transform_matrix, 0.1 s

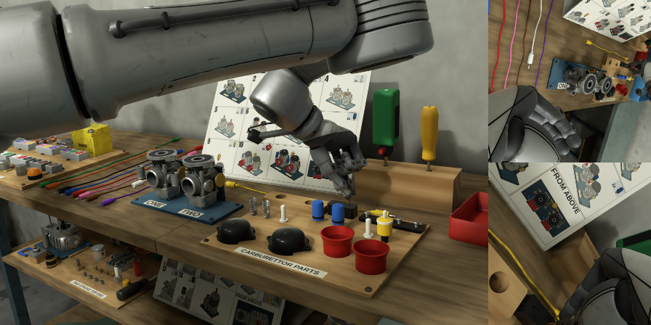R 717 -268 882, 0 -42 -91, 100 0 1, 0, tips 17 41 134, 18 56 136, 7 47 75, -11 44 66. L 576 361 1089, -58 -80 18, -27 39 88, 22, tips 15 -31 134, 25 -69 136, 6 -70 135, -11 -70 131. Base. Camera -33 -636 1204, 74 60 -30, 61 -79 -8
right matrix: 0.006 1.000 0.003 0.717 0.905 -0.004 -0.425 -0.268 -0.425 0.005 -0.905 0.882; gripper: 0.000; thumb: 0.017 0.041 0.134; index: 0.018 0.056 0.136; middle: 0.007 0.047 0.075; ring: -0.011 0.044 0.066
left matrix: 0.773 -0.267 -0.576 0.576 -0.459 0.391 -0.797 0.361 0.438 0.881 0.180 1.089; gripper: 0.022; thumb: 0.015 -0.031 0.134; index: 0.025 -0.069 0.136; middle: 0.006 -0.070 0.135; ring: -0.011 -0.070 0.131
base: 0.000 0.000 0.000

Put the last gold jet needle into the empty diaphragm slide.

right matrix: 0.005 1.000 0.002 0.716 0.905 -0.004 -0.424 -0.267 -0.424 0.004 -0.905 0.905; thumb: 0.017 0.047 0.133; index: 0.019 0.051 0.134; middle: 0.007 0.047 0.074; ring: -0.011 0.045 0.065
left thumb: 0.015 -0.032 0.135
